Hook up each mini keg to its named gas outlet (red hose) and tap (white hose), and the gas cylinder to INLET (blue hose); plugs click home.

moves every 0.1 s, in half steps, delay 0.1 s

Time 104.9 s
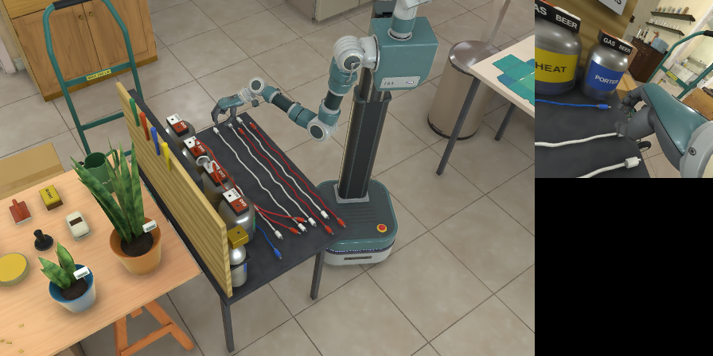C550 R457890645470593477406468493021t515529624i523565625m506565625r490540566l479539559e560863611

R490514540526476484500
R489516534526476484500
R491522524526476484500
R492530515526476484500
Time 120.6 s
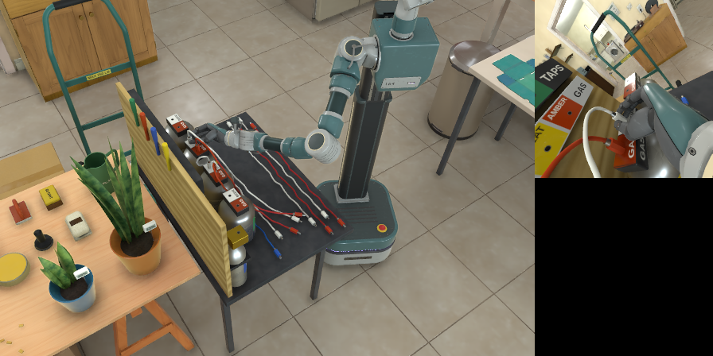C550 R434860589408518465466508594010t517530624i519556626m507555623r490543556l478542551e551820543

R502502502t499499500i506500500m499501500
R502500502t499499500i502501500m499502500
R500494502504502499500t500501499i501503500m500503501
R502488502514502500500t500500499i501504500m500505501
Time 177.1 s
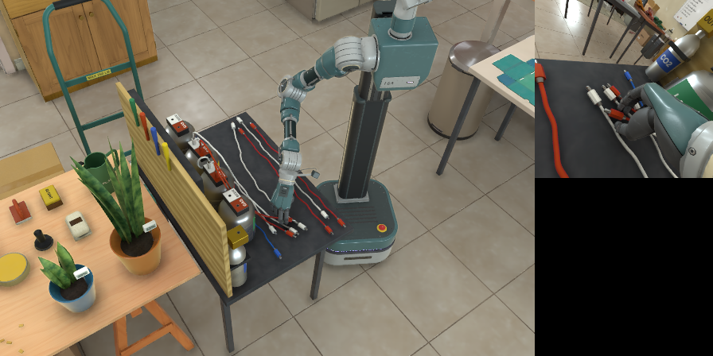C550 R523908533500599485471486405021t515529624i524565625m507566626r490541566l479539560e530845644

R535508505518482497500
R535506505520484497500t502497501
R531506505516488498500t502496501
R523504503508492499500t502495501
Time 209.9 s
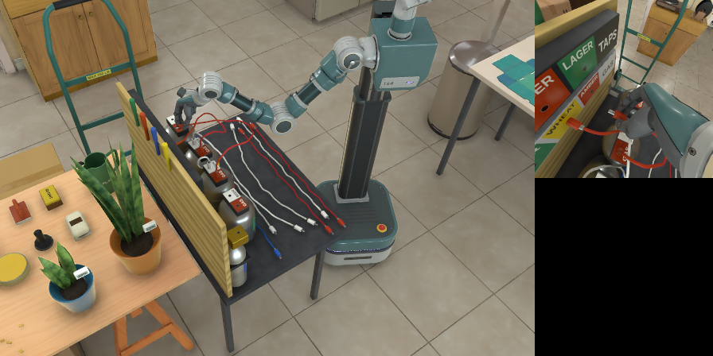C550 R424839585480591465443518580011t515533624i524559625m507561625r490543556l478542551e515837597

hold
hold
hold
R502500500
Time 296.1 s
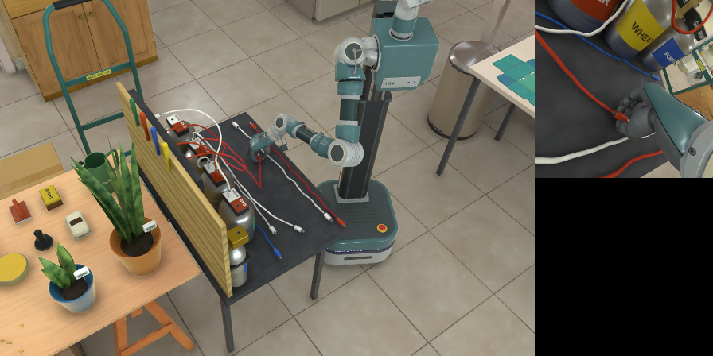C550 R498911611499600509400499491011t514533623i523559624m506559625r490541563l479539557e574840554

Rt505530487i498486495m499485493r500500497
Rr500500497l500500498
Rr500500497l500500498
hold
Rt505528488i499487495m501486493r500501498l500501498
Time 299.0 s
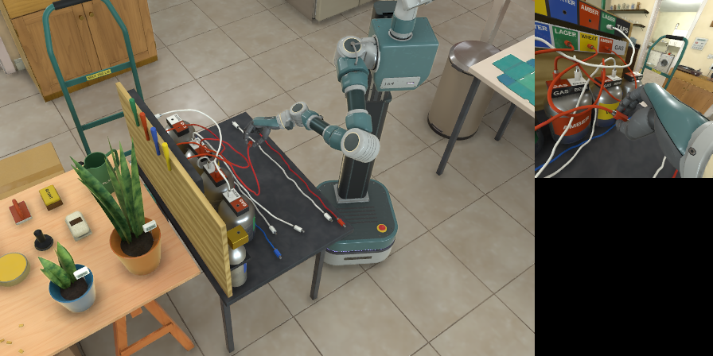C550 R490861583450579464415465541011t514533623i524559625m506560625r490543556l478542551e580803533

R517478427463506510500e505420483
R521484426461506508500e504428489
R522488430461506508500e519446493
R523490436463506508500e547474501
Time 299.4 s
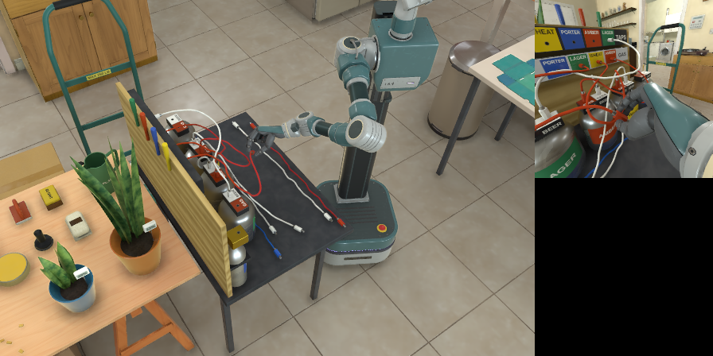C550 R494856567444563447420473553011t514533623i524559625m506560625r490543556l478542551e583789530

R525490440463506510500e568496508
R525490441461506510500e573506513
R524492444461508508500e565504514
R522492446463508508500e553500514
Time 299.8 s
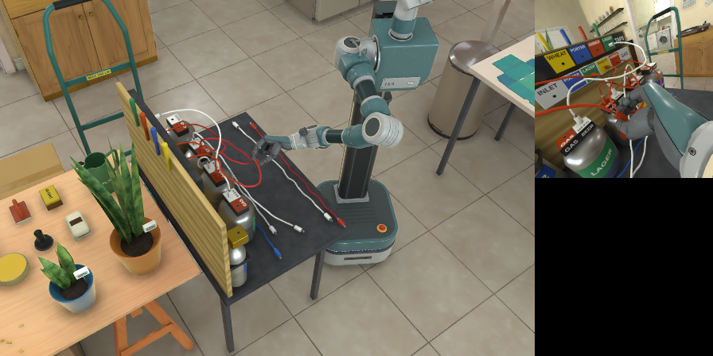C550 R498854554437543435424484563011t514533623i524559625m506560625r490543556l478542551e597788532

R520494446463508510500t504519494e544498511
R518496447463510510500e534500511
R512498444463510510500
R503498439465510509500
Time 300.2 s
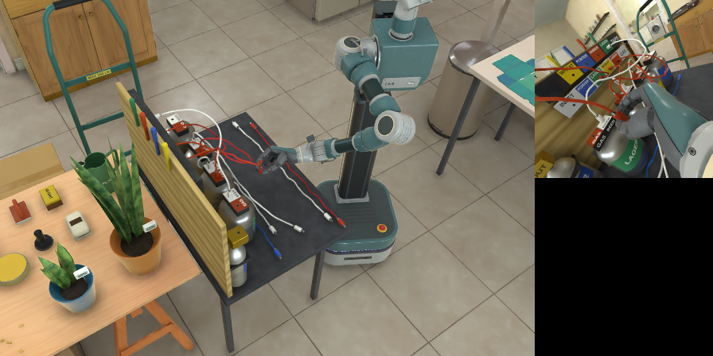C550 R501852544431524432429495570011t515533624i524559625m506560625r490543556l478542551e603788534

R495500438467510509500
R494500460479508507500
R498498486
hold
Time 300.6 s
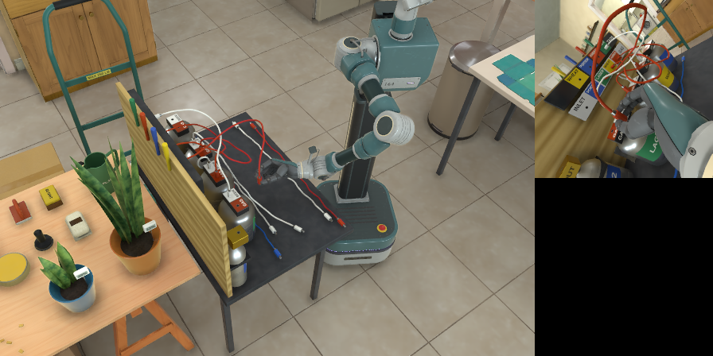C550 R500852533426507433434505575011t515533624i524559625m506560625r490543556l478542551e603788534

hold
hold
hold
hold
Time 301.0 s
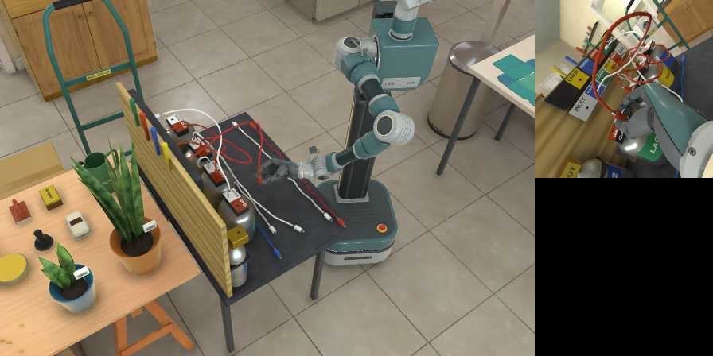C550 R500852533426507433433505574011t515533624i524559625m506559625r490543556l478542551e603788534

hold
hold
hold
Rt502519493i498490496m499492496
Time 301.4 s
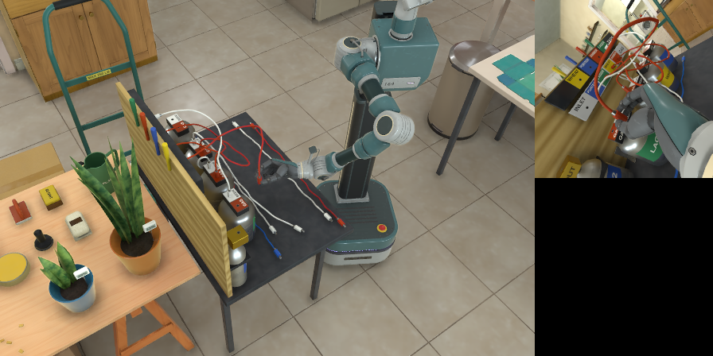C550 R500852533426507433433505574011t515533624i524559625m506559625r490543556l478542551e603788534

hold
hold
hold
R476502475504500499500e462490488
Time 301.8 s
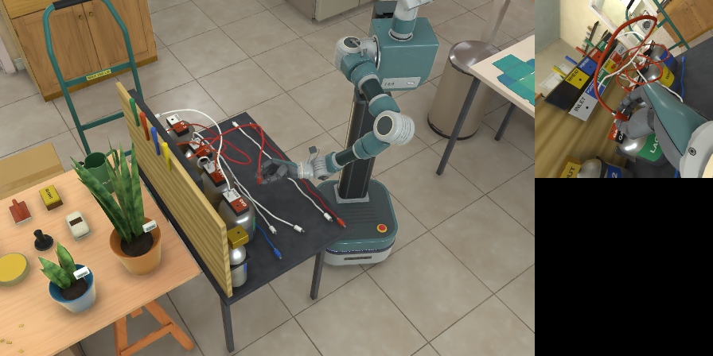C550 R500852533426507433433505574011t515533624i524559625m506560625r490543556l478542551e603788534

R450504451508500501500e428482479
R434504439510500500500e412484479
R439506443510498500500e423488485
R450504451
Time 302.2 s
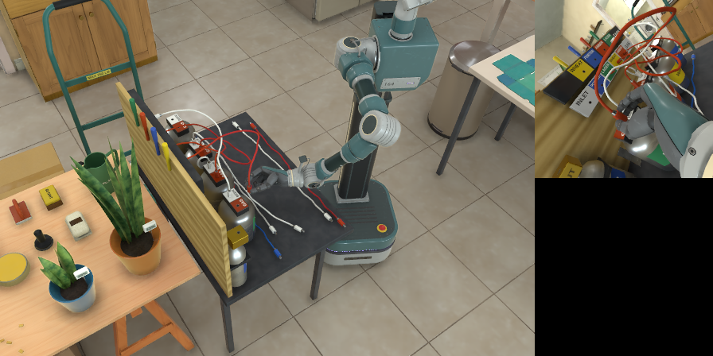C550 R488853521426511434433500574011t515533624i524559625m506560625r490543556l478542551e587785530

R460508462504498499500
R472512476502500500500
R482514487
R493510495
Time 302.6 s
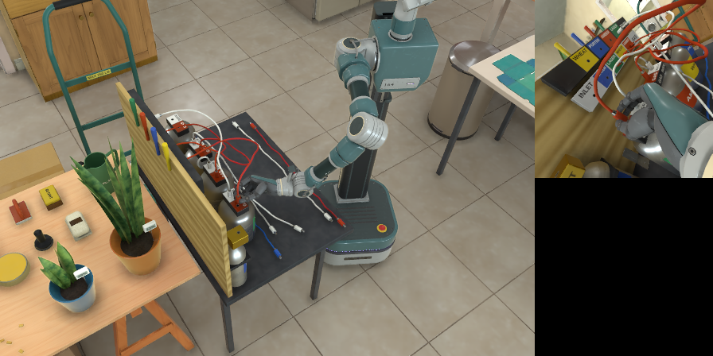C550 R481856515426512434433499574011t515533624i524559625m506560625r490543556l478542551e581787530

hold
hold
Rt502516495i498492497m500493497
hold
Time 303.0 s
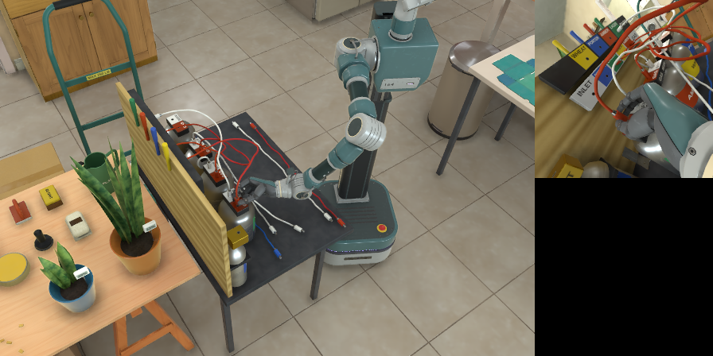C550 R481857515426512434433499574011t515533624i524559625m506560625r490543556l478542551e580788530

hold
hold
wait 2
R502506502
R502512502
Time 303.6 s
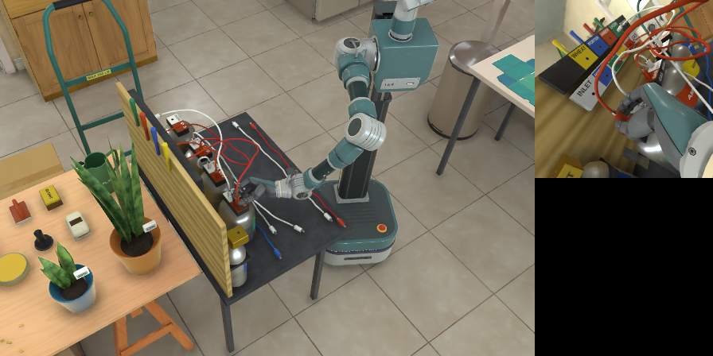C550 R481857514426512434433499574012t514532624i523559625m506560625r490543556l478542551e580788530

R502516502t502513496i499493498m500495498
R502514502t502514495
R502512500t501516494i499492497m500494497
R504508499t501517494i499490496m499493497
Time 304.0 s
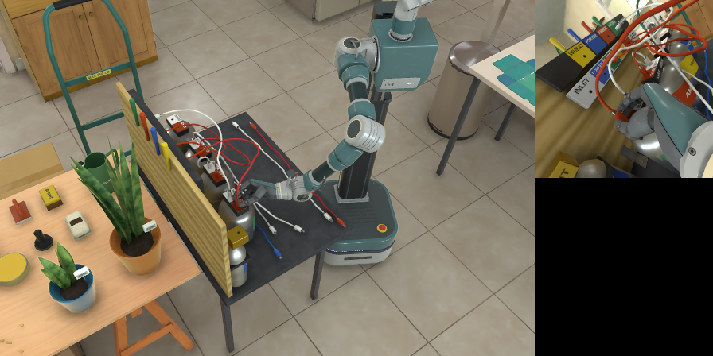C550 R482860514426512434433499574012t516533624i523560625m507560625r490543556l478542551e580791530

R502504502t500519494i498489496m499492497
R499504504
R499502504t500518493
R500500502
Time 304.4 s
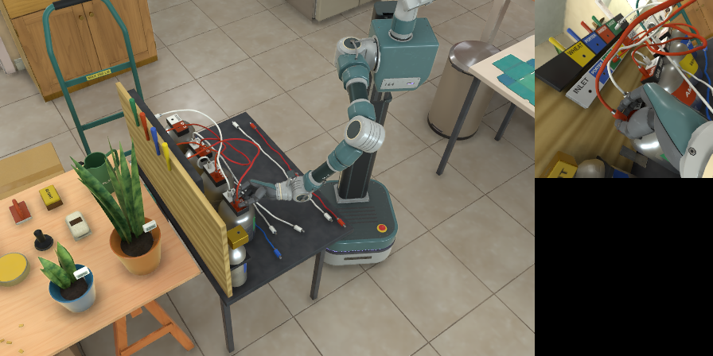C550 R481860515426512434433499574011t516533624i523560625m506559625r490543556l478542551e580791530

hold
hold
hold
R502510500505498505500t500527489i498485494m499488494
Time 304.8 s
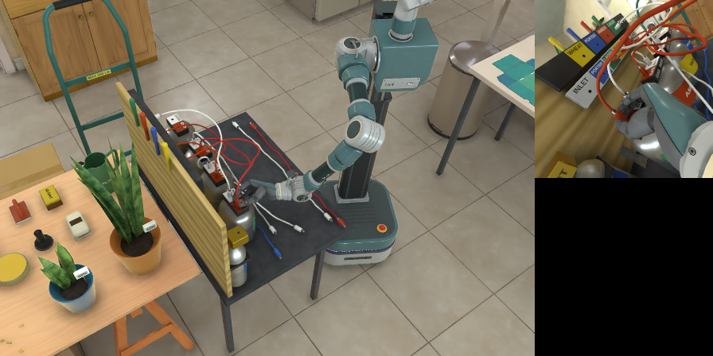C550 R481860515426512434433499574011t516533623i523560625m506559625r490543556l478542551e580791530

R504518499512498510500t500529487i498484493m499487493
R504520499511500508500t500530487i498482493m499486494
R504520501509500505500
R503520504
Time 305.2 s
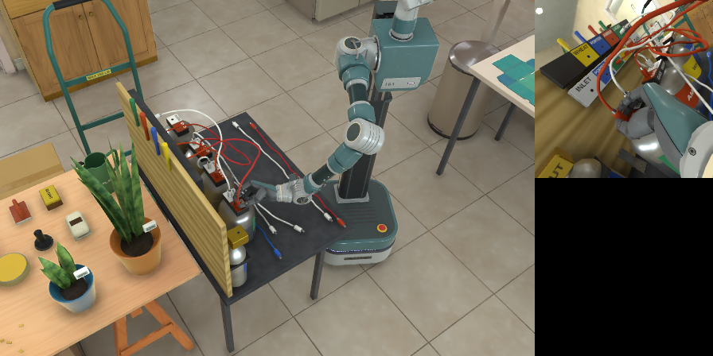C550 R482861514425511434433490574011t517534624i525560625m507559625r490543556l478542551e580795531

R499520506504500499500t502530486i496484493m499484491e505522505
hold
R497518505504500497500
R498516502
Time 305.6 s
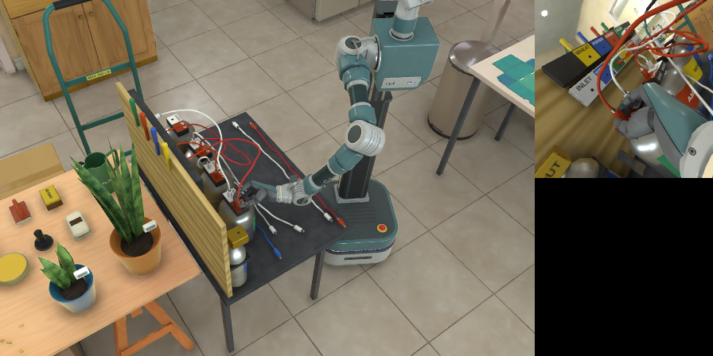C550 R482862515425511434434488574010t519534624i523560625m509559625r490543556l478542550e581797531

R500514500
R500508502495500493500
R500500502488500490500
R500500502491498491500
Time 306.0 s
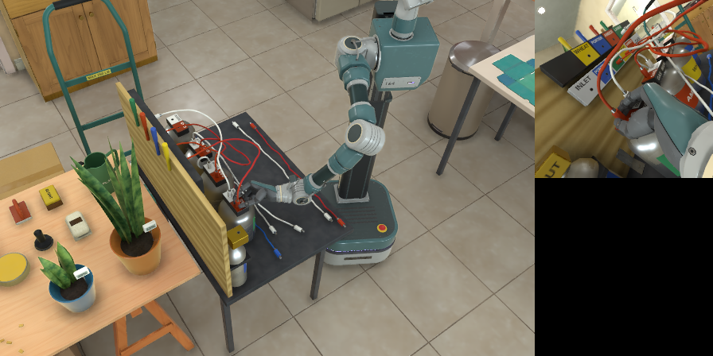C550 R482861515425512434433492574010t518534624i523560625m509559625r490543556l478542550e581795531

R500500502
hold
hold
Rt502531486i498484494m496485493
hold
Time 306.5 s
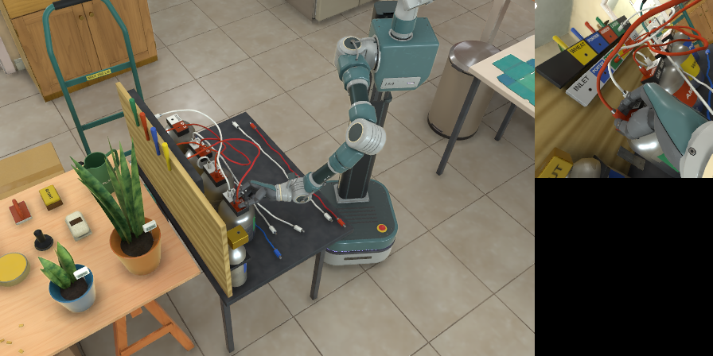C550 R482861515426512434433494574010t517534624i523559625m509559625r490543556l478542551e581795531

hold
hold
hold
R502504502t501516494i499492497m499492496
R502502502t501500500i500499500m500499500
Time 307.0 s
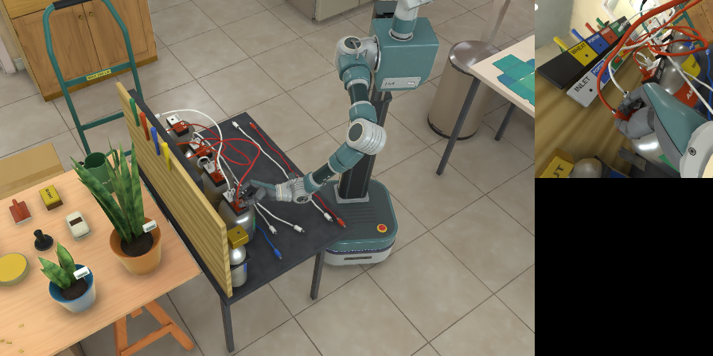C550 R482861515426512434433494574011t517534624i523560625m507559625r490543556l478542551e581795531

R503500504t500499500i500501500m500501500
R505498503t500499500i500502500m500502500
R505498503t500499500i500502500m500502500e496492499
R507498507t500498500i500503500m500503500e490490498
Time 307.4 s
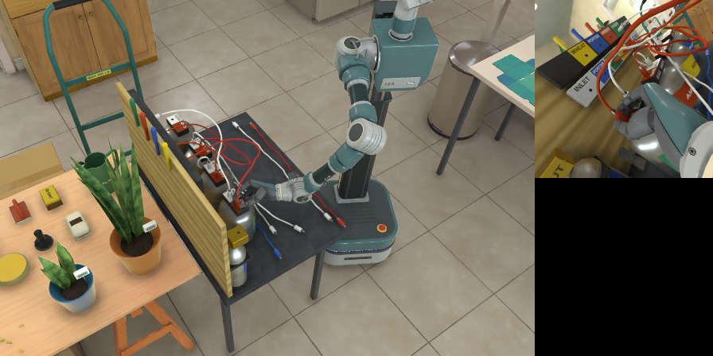C550 R482861515426512434433494574015t517531624i523561625m508561625r490543556l478542551e582794531

R519494519t500497500i500503500m500503500
R535490531t500498500i500502500m499503500
R551494543
R561504553t499500500r500498503l500499503e560516511
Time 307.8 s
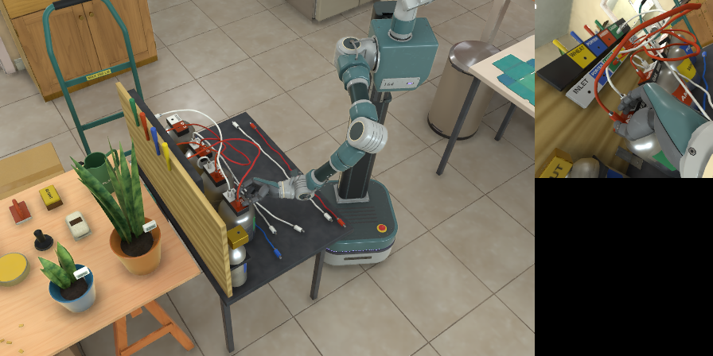C550 R486860519426512433433495574021t517529624i523565625m507565625r490543556l478542551e586792531

R561526555r500499503e566540518
R556544550i501500500r500498506l501498506e558556523
R549564545r500499504l501499503e545566528
R542570538t499500501e533568529
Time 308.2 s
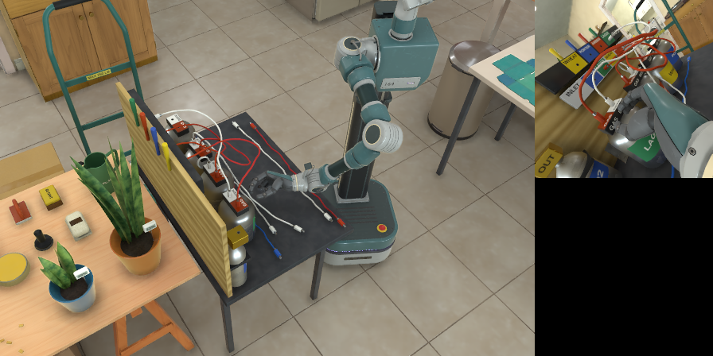C550 R498866530426512433432495574021t516529624i523565625m507565626r490541561l478540555e599802535

R528548524r500500502l500500502e517546520
R512518510t499500500r500500502
Rr500500502
Rr500500502l500500502
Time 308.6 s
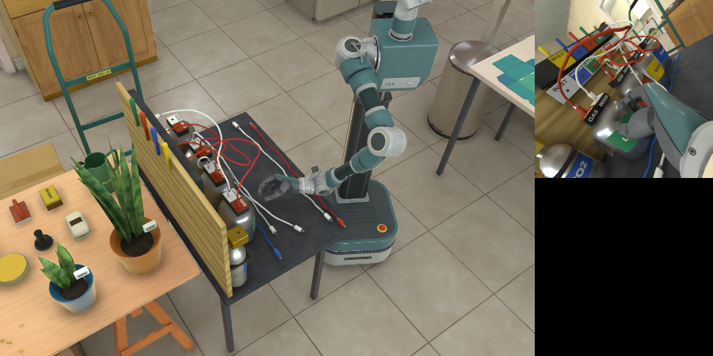C550 R503875534426512434433495574021t515529624i524565625m507565626r490541564l478540558e601808538

hold
hold
Rr500499501
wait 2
R486466488514502502500
R472436474529506502500l501499500e478432473
